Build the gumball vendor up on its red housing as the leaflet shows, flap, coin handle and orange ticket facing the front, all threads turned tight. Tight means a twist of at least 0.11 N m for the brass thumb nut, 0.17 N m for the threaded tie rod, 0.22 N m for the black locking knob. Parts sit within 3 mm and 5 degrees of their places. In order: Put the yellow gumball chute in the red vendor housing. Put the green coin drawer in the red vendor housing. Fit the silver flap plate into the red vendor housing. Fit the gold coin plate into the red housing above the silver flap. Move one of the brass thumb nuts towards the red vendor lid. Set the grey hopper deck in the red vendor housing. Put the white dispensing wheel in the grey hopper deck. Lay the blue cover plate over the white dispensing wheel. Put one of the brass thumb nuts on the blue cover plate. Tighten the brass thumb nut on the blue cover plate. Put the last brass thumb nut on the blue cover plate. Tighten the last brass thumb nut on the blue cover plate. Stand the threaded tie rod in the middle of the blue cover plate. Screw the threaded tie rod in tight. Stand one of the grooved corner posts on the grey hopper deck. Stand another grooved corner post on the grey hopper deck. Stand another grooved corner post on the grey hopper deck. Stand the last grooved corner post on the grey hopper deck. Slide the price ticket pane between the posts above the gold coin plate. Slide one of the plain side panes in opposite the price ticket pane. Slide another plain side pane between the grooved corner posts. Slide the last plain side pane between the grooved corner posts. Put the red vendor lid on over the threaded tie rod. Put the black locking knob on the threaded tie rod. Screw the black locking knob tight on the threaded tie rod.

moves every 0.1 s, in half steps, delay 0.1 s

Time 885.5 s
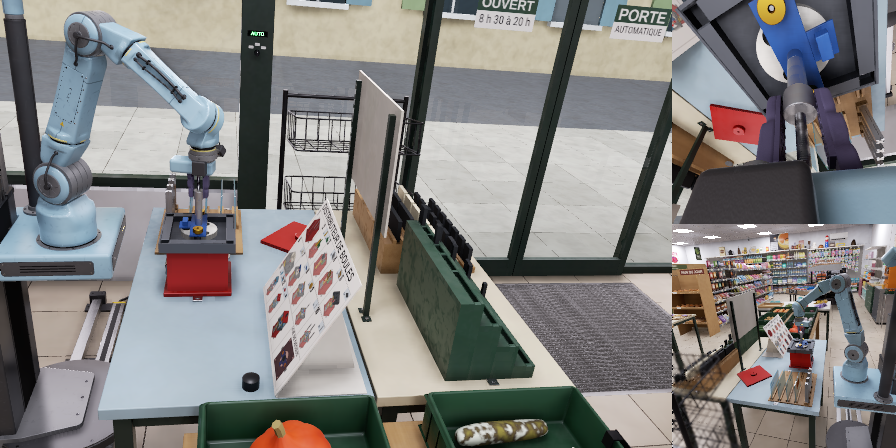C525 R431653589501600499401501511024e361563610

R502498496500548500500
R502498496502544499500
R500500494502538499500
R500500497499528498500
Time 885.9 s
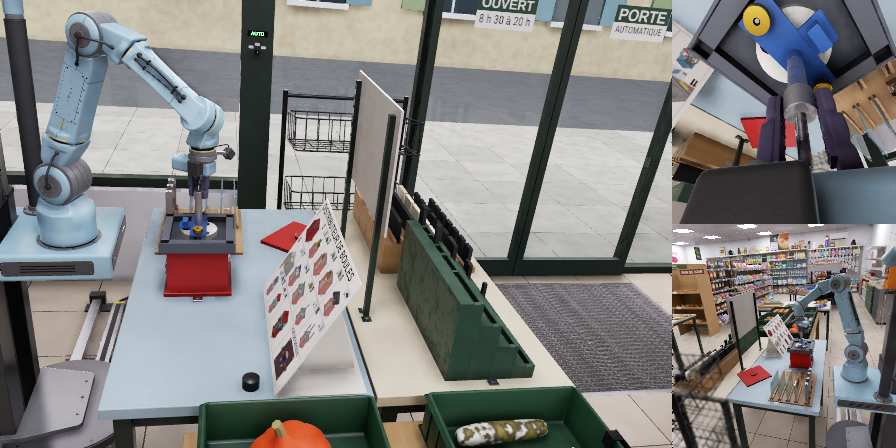C525 R430652588501600499409501541024e362563611

R502500499500518500500
hold
hold
R502498499499518498500
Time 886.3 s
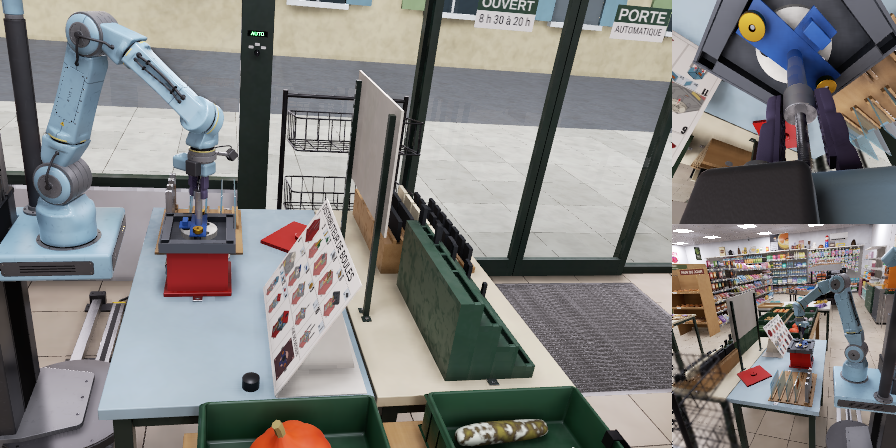C525 R430652588500600499412501547024e362563611

R503498497499530498500
R502498499500522497500
hold
hold
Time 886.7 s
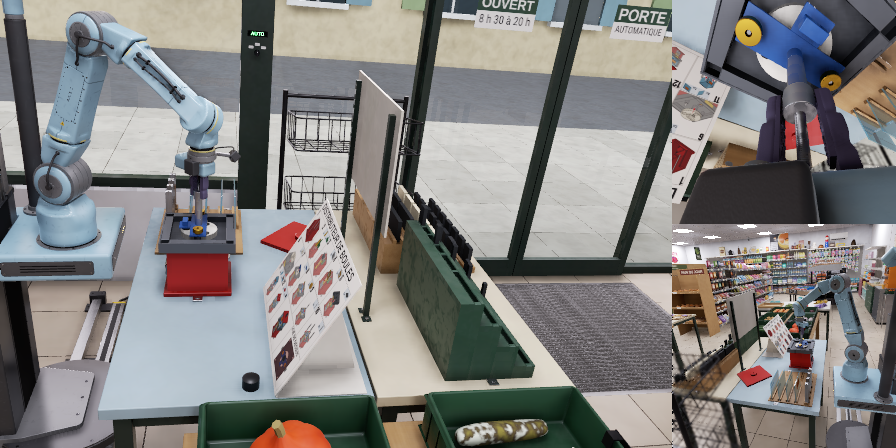C525 R430652588501600499419501559024e362563612

R502498496500516500500
R500498494500528500500
R500498497500520500500
hold
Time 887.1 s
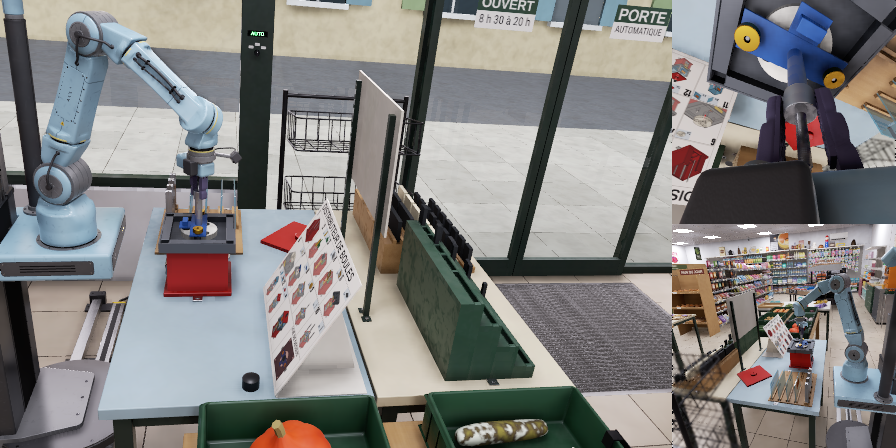C525 R430652588501600499427501568024e362563612

R502498499499504498500
hold
hold
R503498497500516500500
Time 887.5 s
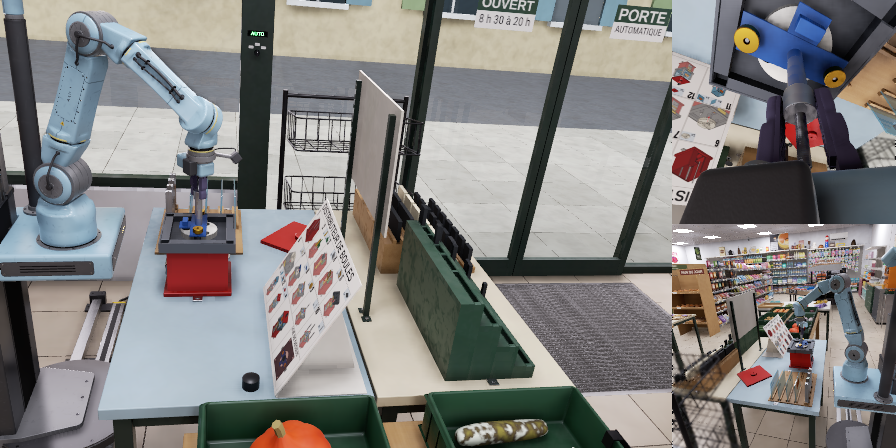C525 R430652588501600499428501569024e362563612

R502498496500528500500
R502498496500522497500
hold
hold
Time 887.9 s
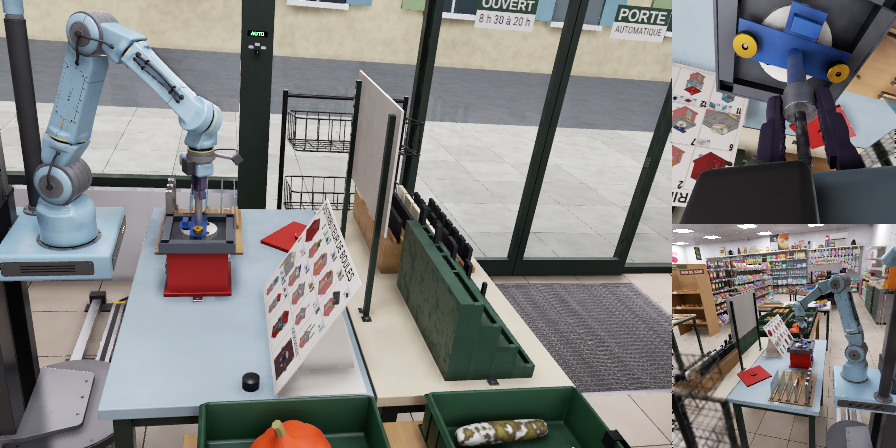C525 R430652587501600499437501578024e362563612

R500500497500516500500
R499500496500528500500
R500500497500522500500
hold
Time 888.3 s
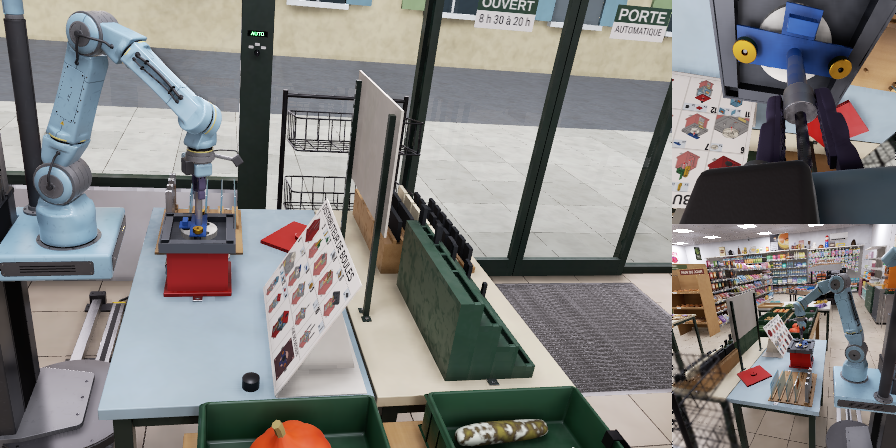C525 R429652587501600499447501585024e362563612

hold
R500500497497516500500
R499500496497528500500
R499500496499522498500
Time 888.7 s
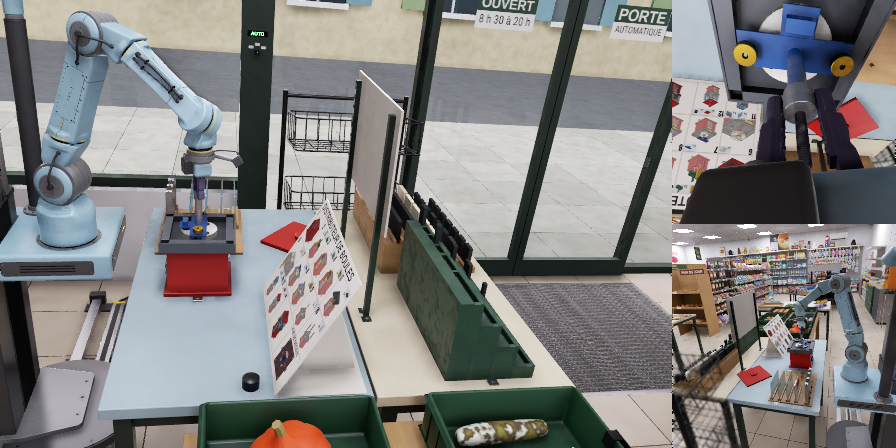C525 R429652587500600498456502590024e362563613

hold
hold
R503500495500502500510
R505500493500500500507
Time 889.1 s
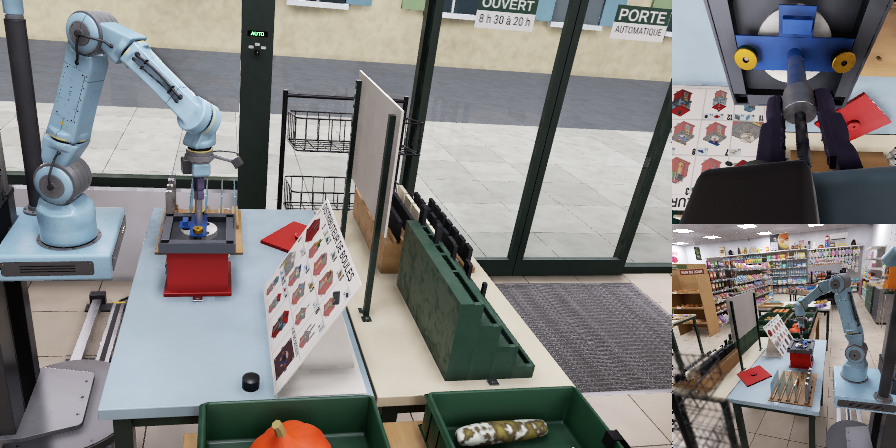C525 R429652587500600499459501591024e362563613

R508500493499480498500
R506500500500456500500
R507498508500428500500e499500487
R508500509500408500500
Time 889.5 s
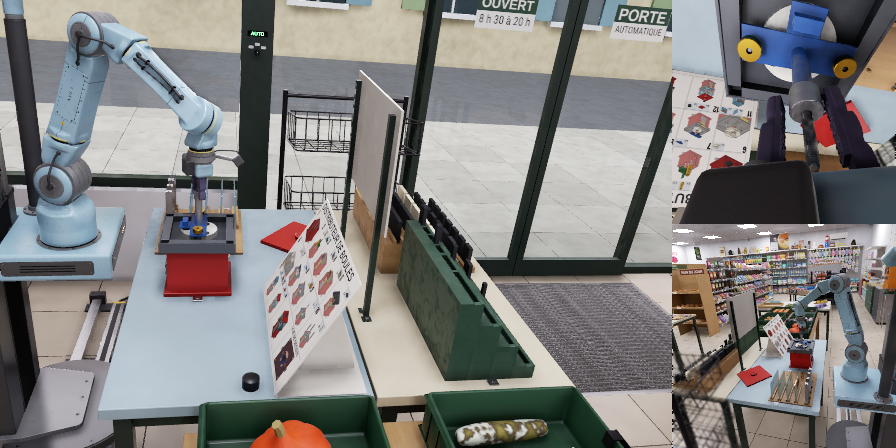C525 R431652587501600499433501574031e362563611

R506500510500398500500
R506500513498400501500
R504500510498418501500
R499500508500442500500
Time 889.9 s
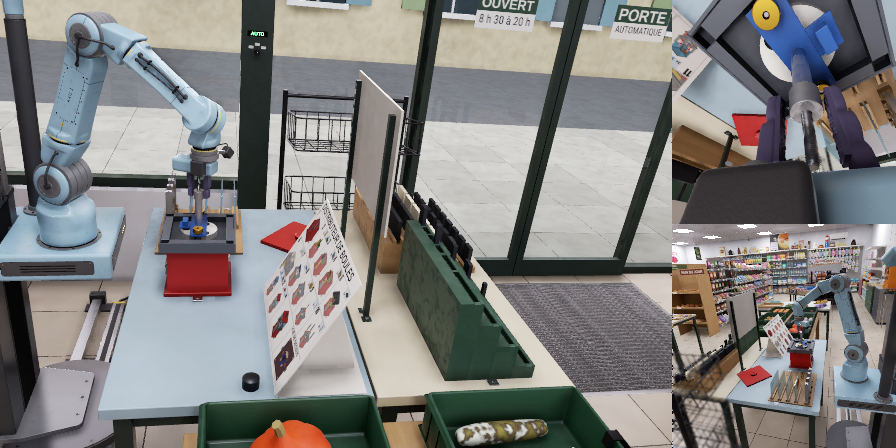C525 R432652589501600499401501513031e362563610

R497500505500468500500
R494500502500488500469
hold
hold
